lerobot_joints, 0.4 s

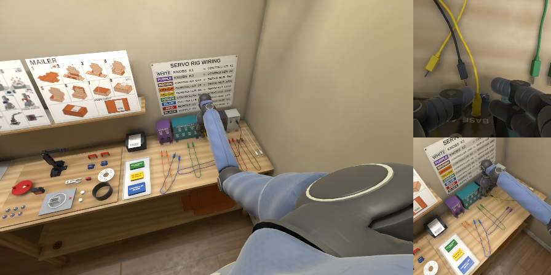R joints 33 11 18 66 -2 -100 -90, 888 -543 78, 1 0 -100, 32 95 1, 19, tips 0 -21 177, 15 20 178, -15 20 178. Torso joints 925. Base. Head -34 45. Camera 126 -53 943, 59 -39 -71, -55 -83 0
{"j1.pos": 32.7, "j2.pos": 11.3, "j3.pos": 18.1, "j4.pos": 66.4, "j5.pos": -2.1, "j6.pos": -99.8, "j7.pos": -90.3, "grip.pos": 12, "thumb_x.pos": 0.0, "thumb_y.pos": -21.3, "thumb_z.pos": 176.5, "index_x.pos": 15.2, "index_y.pos": 20.1, "index_z.pos": 178.0, "middle_x.pos": -15.2, "middle_y.pos": 19.6, "middle_z.pos": 177.9, "t1.pos": 925.1, "forward.pos": 0.0, "left.pos": 0.0, "turn_left.pos": 0.0, "pan.pos": -33.6, "tilt.pos": 44.9}

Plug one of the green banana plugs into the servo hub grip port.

{"j1.pos": 33.3, "j2.pos": 8.6, "j3.pos": 13.6, "j4.pos": 67.5, "j5.pos": -2.3, "j6.pos": -101.3, "j7.pos": -87.4, "grip.pos": 12, "thumb_x.pos": 0.0, "thumb_y.pos": -21.5, "thumb_z.pos": 176.3, "index_x.pos": 15.2, "index_y.pos": 19.8, "index_z.pos": 177.9, "middle_x.pos": -15.2, "middle_y.pos": 19.6, "middle_z.pos": 177.7, "t1.pos": 925.1, "forward.pos": 0.0, "left.pos": 0.0, "turn_left.pos": 0.0, "pan.pos": -33.4, "tilt.pos": 44.9}
